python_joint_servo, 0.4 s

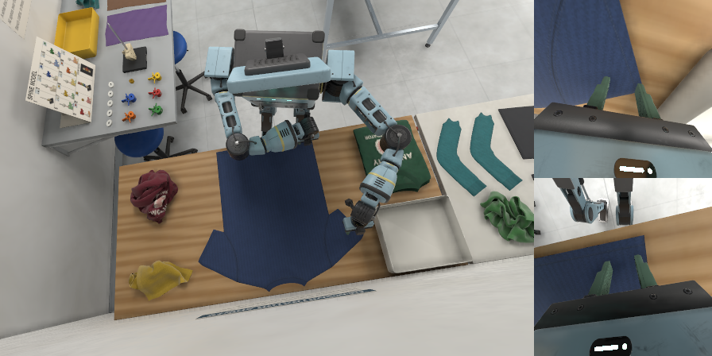R joints 109 -15 -96 103 91 -86 102, 219 133 33, -17 -6 -98, -28 96 -1, 40. L joints 114 47 -95 73 82 -73 43, 639 382 37, 19 5 -98, -26 96 0, 45. Torso joints 394. Base. Camera 834 126 1270, -31 -12 -94, -12 99 -9
right.servo_j([1.901, -0.256, -1.682, 1.805, 1.588, -1.508, 1.776])
right.gripper.move(0.040)
left.servo_j([1.989, 0.828, -1.660, 1.280, 1.430, -1.276, 0.750])
left.gripper.move(0.045)
torso.move(0.394)
base.move(0.000, 0.000, 0.000)

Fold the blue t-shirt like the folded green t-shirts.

right.servo_j([1.890, -0.275, -1.691, 1.791, 1.575, -1.499, 1.781])
left.servo_j([1.977, 0.824, -1.659, 1.265, 1.426, -1.264, 0.742])
